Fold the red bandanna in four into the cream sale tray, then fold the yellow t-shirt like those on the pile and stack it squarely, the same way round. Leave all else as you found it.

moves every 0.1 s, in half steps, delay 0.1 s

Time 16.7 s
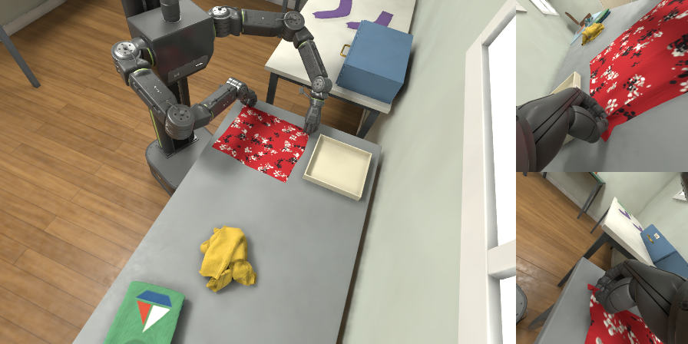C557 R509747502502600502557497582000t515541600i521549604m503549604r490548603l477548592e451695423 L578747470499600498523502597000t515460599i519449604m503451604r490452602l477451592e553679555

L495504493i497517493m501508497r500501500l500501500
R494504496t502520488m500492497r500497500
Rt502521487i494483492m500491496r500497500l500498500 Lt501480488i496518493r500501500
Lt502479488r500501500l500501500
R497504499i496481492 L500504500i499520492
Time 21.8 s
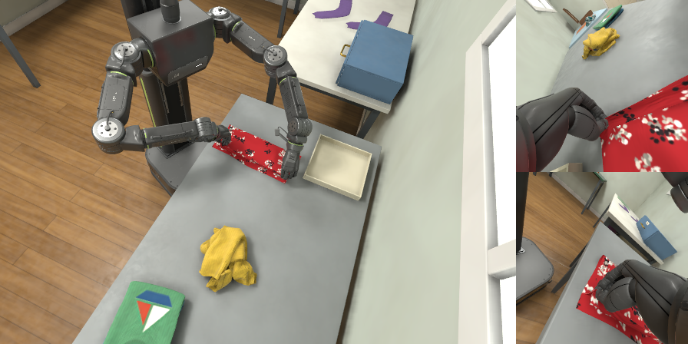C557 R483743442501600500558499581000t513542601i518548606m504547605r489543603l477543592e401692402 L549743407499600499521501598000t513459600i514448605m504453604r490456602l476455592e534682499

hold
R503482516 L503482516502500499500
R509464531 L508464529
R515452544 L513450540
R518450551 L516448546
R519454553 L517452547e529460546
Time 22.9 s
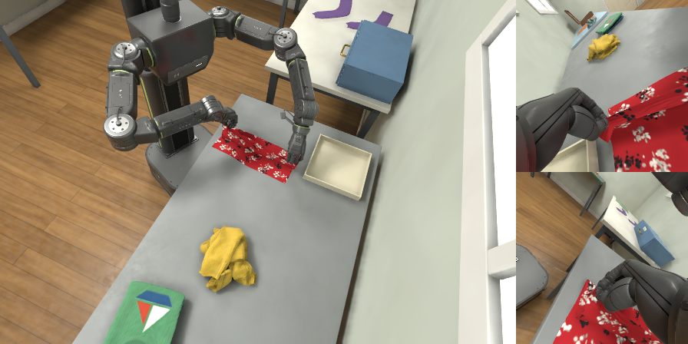C557 R489731457500600500558500581000t513542601i518548606m504547605r489543603l477543592e413687402 L554731419500600500521500598000t513459600i514448605m504453604r490456602l476455592e544671512

R502510514 L499508507500500500500
R490532487 L488530483
R482550469 L480548465
R478558460 L479556457
R478560460e464526498 L477558458
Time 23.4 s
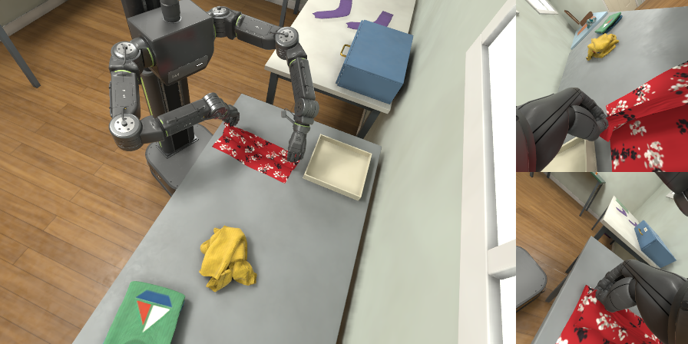C557 R490734459501600500558500581000t513542601i518548606m504547605r489543603l477543592e414688403 L554734420500600500521500598000t513459600i514448605m504453604r490456602l476455592e544673513

R480556465e469520498 L480554465
R485540476 L486538478
hold
hold
L498500501
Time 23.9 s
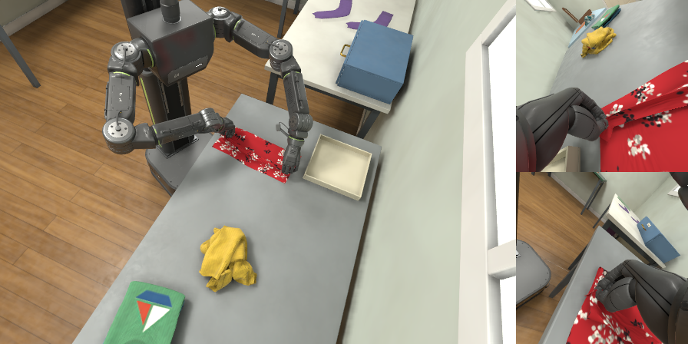C557 R487744453501600500558499581000t513542601i518548606m504547605r489543603l477543592e408692402 L551743413500600500521500598000t513459600i514448605m504453604r490456602l476455592e540680505

hold
hold
R504472514 L505470517
R509444526 L514444536e522458534
R513426540 L521424552e530444552
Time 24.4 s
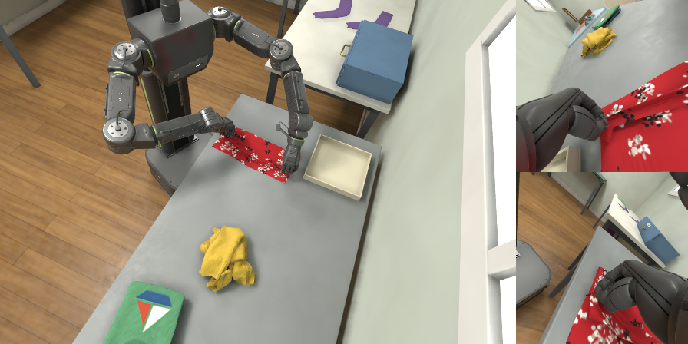C557 R487742453501600500558499581000t513542601i518548606m504547605r489543603l477543592e408692402 L551742414500600500521500598000t513459600i514448605m504453604r490456602l476455592e540680505

R516424546 L524422559e529448557
R517430549 L526430565e527454562
R520438555 L527438567e526462563
R524448564504502498500 L533446575e525468572
R530454574505502498500 L538452586e525474581
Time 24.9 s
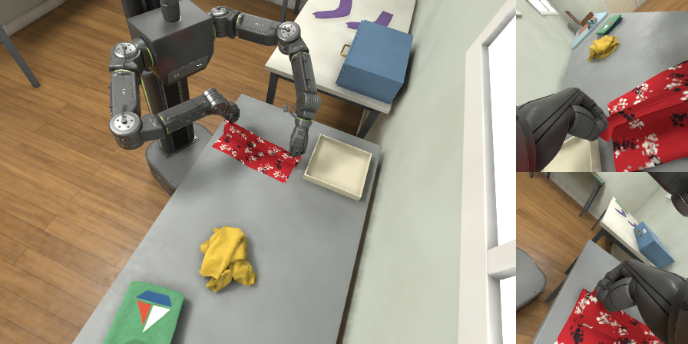C557 R491728463500600500558500581000t513542601i518548606m504547605r489543603l477543592e416685403 L556728426500600500521500598000t513459600i514448605m504453604r490456602l476455592e546669518

R536460587507500497500 L544458599e524480590
R539464592507500495500 L546462604e521486593
R537470589508500494500 L541468598e516490585
R531476576510500493500 L534474583
R517484543513500490500 L519482548504500500500
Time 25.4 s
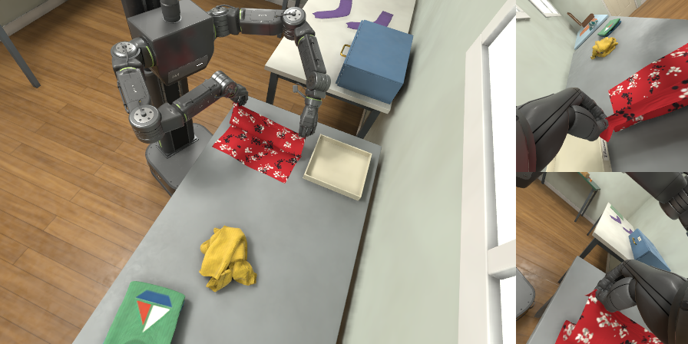C557 R499720480503600505559495581000t513542601i518548606m504547605r489543603l477543592e430681407 L565720445500600499521501598000t513459600i514448605m504453604r490456602l476455592e551664536

R499492507518500486500 L503490512508500499500
R479500461524500481500 L481496462512500497500
R461506427530500478500 L463502427514500496500
R453512409532500477500 L455506408514500496500
R453516407531502480500 L454512405514500496500e464498385
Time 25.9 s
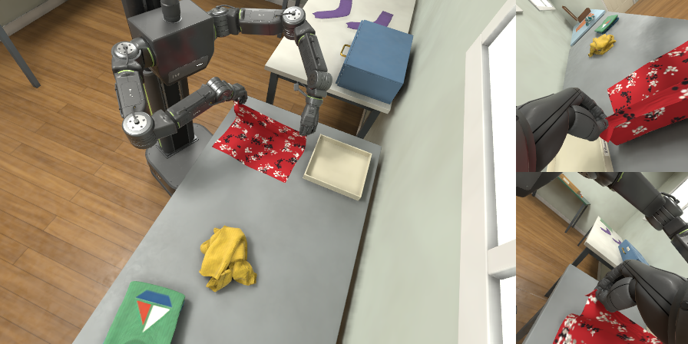C557 R498719477514597520557476579000t513542601i518548606m504547605r489543603l477543592e424688405 L564719442501600506521494598000t513459600i514448605m504453605r490456602l476455592e550663534

R458524414527502482500 L457520412514498496500
R462534423525500482500 L460528419514496496500
R466546428523500483500 L462542425514496496500
R468556431521500484500e420552518 L466554428514496496500
R469568435521500484500 L469564430514496496500
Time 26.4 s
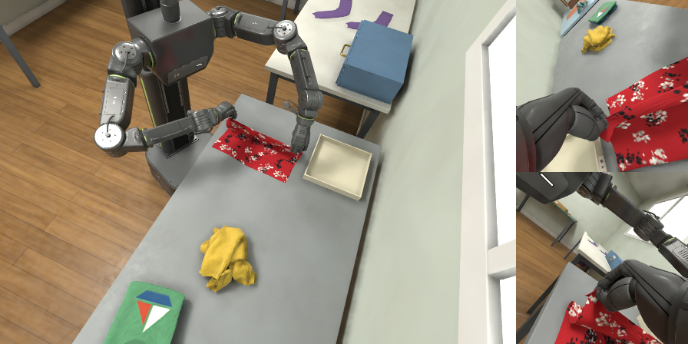C557 R490725460527589538552454572000t513542601i518548606m504547605r489543603l477543592e400701404 L556725425503599517519483597000t513459600i514448605m504453605r490456602l476455592e542665512

R472572442520500485500 L473568438512496497500
R479554461515500489500 L479550457
R487530481 L487528480504498498500
hold
hold
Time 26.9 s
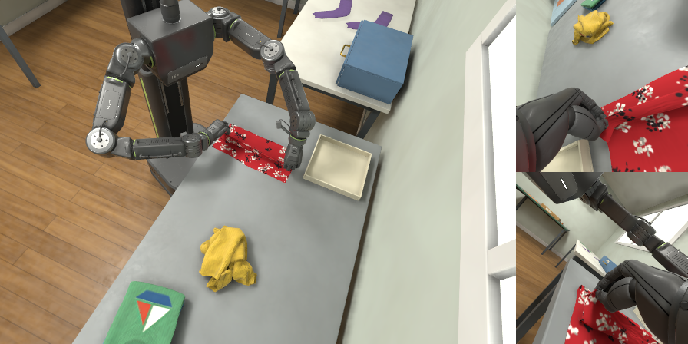C557 R486736451534581547548442566000t513542601i518548606m504547605r489543603l477543592e389710408 L551736415504597524517476596000t513459600i514448605m504453605r490456602l476455592e532675496

hold
hold
R510470522493500505500 L509468525492502501500
R517444543486500508500 L519440548486502502500
R526428563481500513500 L529424570479502503500e570436605
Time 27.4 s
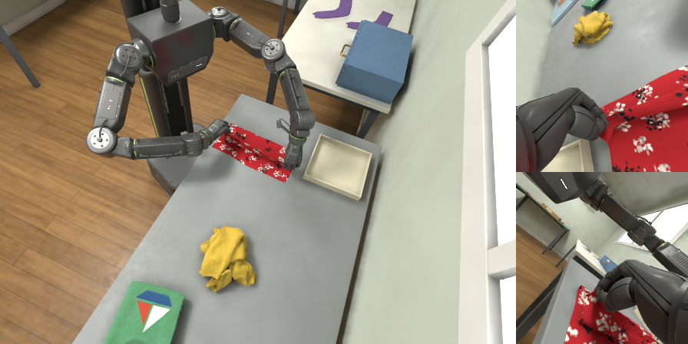C557 R486734452533583546548444567000t513542601i518548606m504547605r489543603l477543592e389710408 L552734416504598522517478596000t513459600i514448605m504453605r490456602l476455592e532674497

R529430570480500513500 L531424580477504503500e564444611
R530438572480500513500 L531436580476504506500e555460609
R530450574480500513500 L531448580476504506500
R532466578479502516500e594440491 L534464581478502505500
R534480583479502516500e606444502 L535478585483502505500
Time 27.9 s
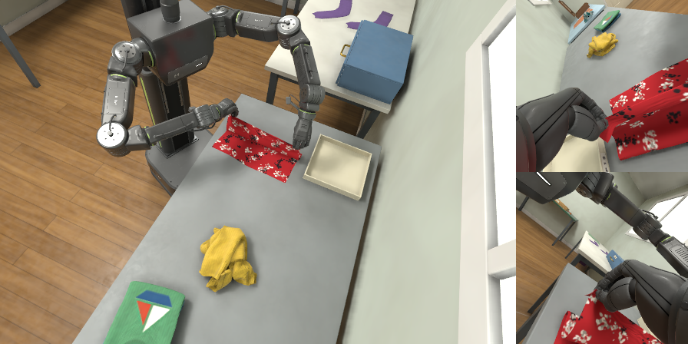C557 R493722466524591533553459574000t513542600i518548606m504547605r489543603l477543592e402699404 L559721430502600506520494598000t513459600i514448605m504453604r490456602l476455592e546663519

R541498593479500516500e619448513 L539496592
R545512602476500515500 L544510599
R545522607476500515500 L544522599498500501500
R543526603476500515500 L540526596
R533522584480500513500 L531522576
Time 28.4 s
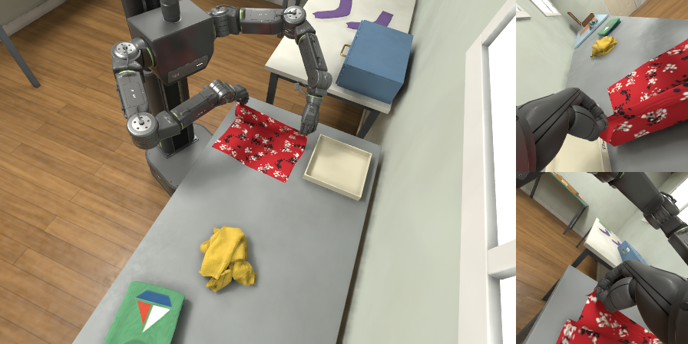C557 R501723484513598518557478579000t513542600i518548606m504547605r489543603l477543592e427689406 L567722449500600499521501598000t513459600i514448605m504453604r490456602l476455592e552665539

R522514554483502510500 L519512548
R500496509495502502500 L501494508
R481476467507500495500 L483474471e496484471
R463464431515500489500 L468460438e492474442
R454460411519500487500 L459456417e487472427
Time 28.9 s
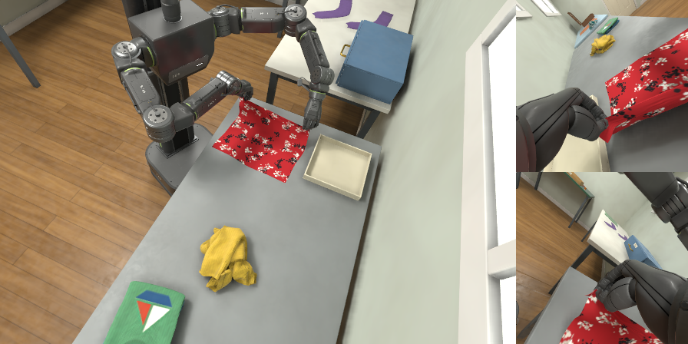C557 R504723489509599513558484580000t513542600i518548606m504547605r489543603l477543592e438685411 L569722453499600500521501598000t513459600i514448605m504453604r490456602l476455592e553667546

R452472405520500485500 L457468412504500498500
R456492410523500483500 L460486415507500497500
R459520413527500482500 L462514418512500497500
R463538422527500482500 L464534424514500496500
R473536444520500487500 L473534444
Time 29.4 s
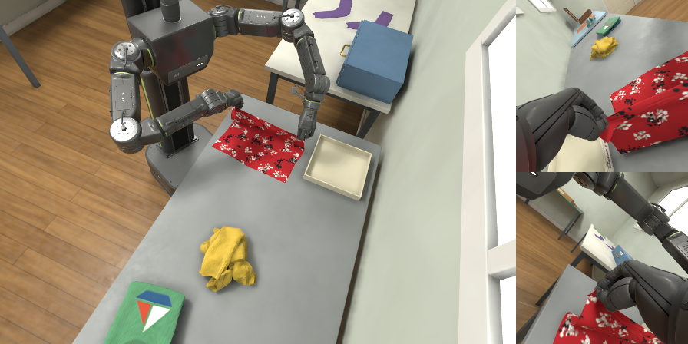C557 R495721471521594528555465576000t513542600i518548606m504547605r489543603l477543592e414692403 L561719436501600505521495598000t513459600i514448605m504453604r490456602l476455592e549663529

L484520470505500498500
hold
R496502502
hold
R498500501
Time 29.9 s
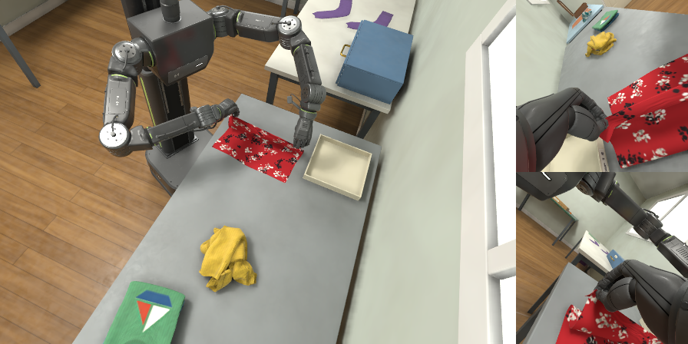C557 R493725466525590535553457573000t513542600i518548606m504547605r489543603l477543592e404700404 L559722431502600508521491597000t513459600i514448605m504453604r490456602l476455592e546664520

hold
hold
hold
hold
R495510493501500497500 L493510488502500499500
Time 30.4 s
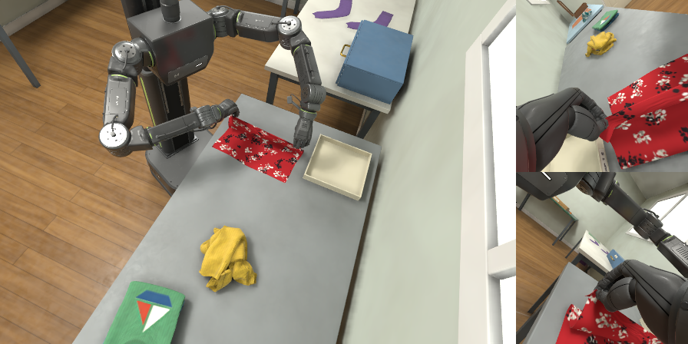C557 R493725466525591535553458573000t513542600i518548606m504547605r489543603l477543592e404700404 L559722431502600508521491597000t513459600i514448605m504453604r490456602l476455592e546665520

R492522486503500497500 L487524475504498500500
R488532479505502496500 L482534464508498499500
R485536476505502498500e472520506 L480538461508498499500e473520440
R487536475505500498500e474518505 L480538461507498497500
R485536476505500496500 L479538461507498497500
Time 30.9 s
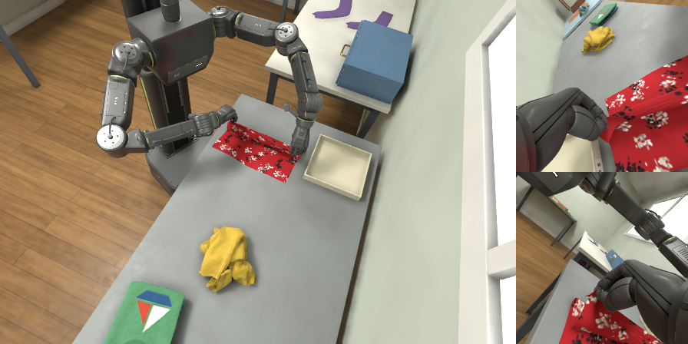C557 R491730462527589537552455572000t513542600i518548606m504547605r489543603l477543592e400703405 L556728425502599513520487597000t513459600i514448605m504453604r490456602l476455592e544667513

R488536477505500496500 L479538461507496497500
R488536477505500496500 L480538461507496497500
R487538475 L480540461508498499500
R488536477504500498500 L481538462508498499500
R491526484504500498500l500499500 L486526473
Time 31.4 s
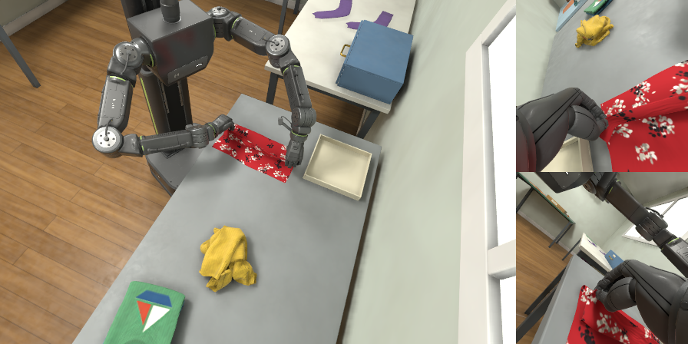C557 R489738457529587540551451571000t513542600i518548606m504547605r489542603l477543592e395707406 L552736417503598519518481596000t513459600i514448605m504453605r490456602l476455592e537673501

hold
hold
hold
hold
hold
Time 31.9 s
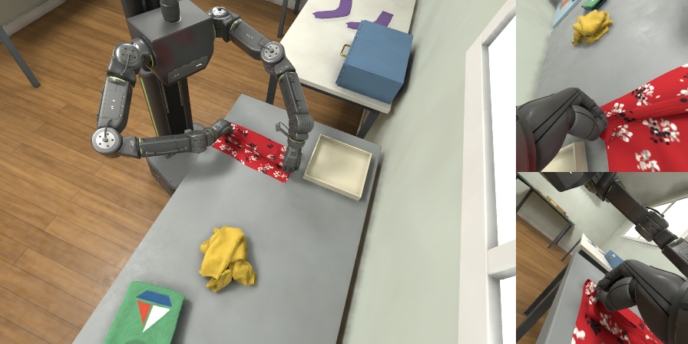C557 R488740455530586541551449570000t513542600i518548606m504547605r489542603l477542592e393709407 L551739414503598520518479596000t513459600i514448605m504453605r490456602l476455592e532677496

R497498503t503520488i498481491m500491496r500500499l500501500 Lt504481489i503520492m500507497
Rt501507496i499490495m500497498r500504499l500504500 Lt502493497i503514496m500503499r500496500l500496500
Rt500491503i499500499m500502500r500509500l499510500 Lt499508503i502504499m500497500r500493500l500494500
Rt499485504i499504500m501504500r500509500l500509500 Lt498514504i498499500m500495501r500493500l500493500
Rt500483504m501504500 Lt498516504m500495501r500495500l500495500
Rm500503500l501504500
